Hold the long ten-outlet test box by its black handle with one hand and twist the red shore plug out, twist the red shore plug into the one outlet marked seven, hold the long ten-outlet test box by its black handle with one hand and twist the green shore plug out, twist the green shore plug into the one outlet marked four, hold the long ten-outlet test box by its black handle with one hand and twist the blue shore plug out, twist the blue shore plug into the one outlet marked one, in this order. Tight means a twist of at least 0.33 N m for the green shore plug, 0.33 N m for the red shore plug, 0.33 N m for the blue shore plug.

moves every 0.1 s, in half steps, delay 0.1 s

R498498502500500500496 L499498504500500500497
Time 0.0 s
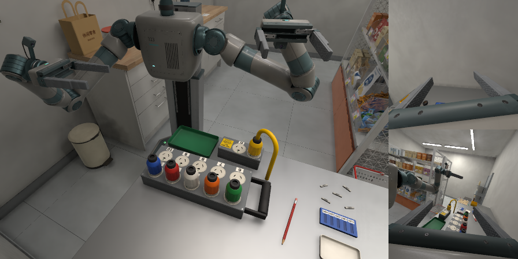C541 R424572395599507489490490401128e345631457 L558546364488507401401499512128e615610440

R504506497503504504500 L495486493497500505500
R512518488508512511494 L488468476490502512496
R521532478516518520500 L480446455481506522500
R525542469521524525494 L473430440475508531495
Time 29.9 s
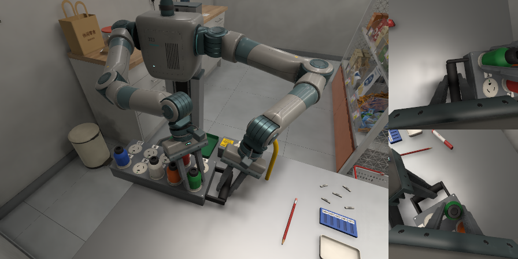C541 R498643343517594471413500450047e422594418 L522657345465593487410471533030e604583415

R498496502498500500490
R498496502498500500490
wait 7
R496494501
hold
hold
R498494502498490500500
R498494502498480500500
R498494502498466500500
R498494502498456500500
R501494504498452500500
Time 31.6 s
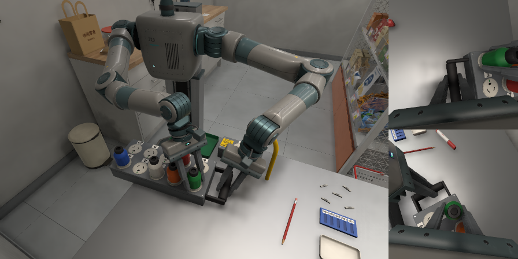C541 R498643343520594472418500443047e422594418 L522657345465593487410471533030e604583415

R499494504498450500500
R499494504498452500500
R499494504498456500500
R498494502498464500500
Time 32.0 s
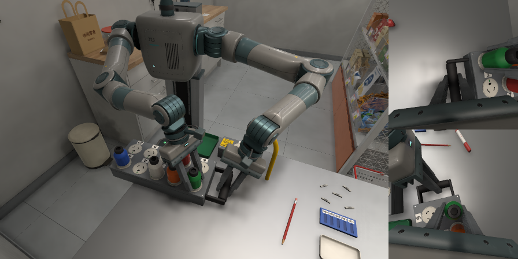C541 R499643344526594478435500424047e421593418 L522657345465593487410471533030e604583415

R498494502498472500500
R498490502
R496484503500490500500
R496478503502492498500
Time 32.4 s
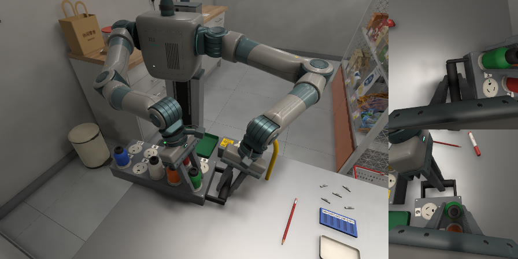C541 R499643344529594482447500415047e421592418 L522657345465593487410471533030e604583415

R496472503504494497500
R497466505500494500500
R497464507494494503500
R497462507496498501500
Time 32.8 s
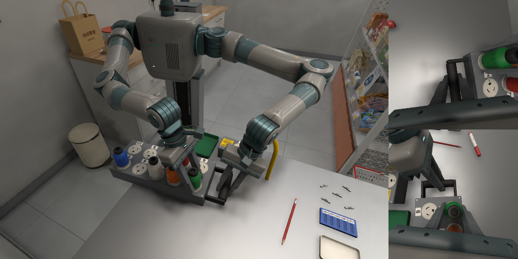C541 R499642343529594482448500415047e421592418 L522656344466593486410472533030e604583415

R499460506502502498500
R499460504504504497500
hold
R496494503498504500500
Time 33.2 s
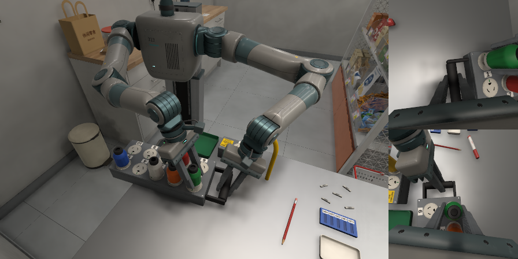C541 R499637344529594482446501416047e421589417 L522657345465593487410471533030e604583415

hold
hold
hold
R499496504
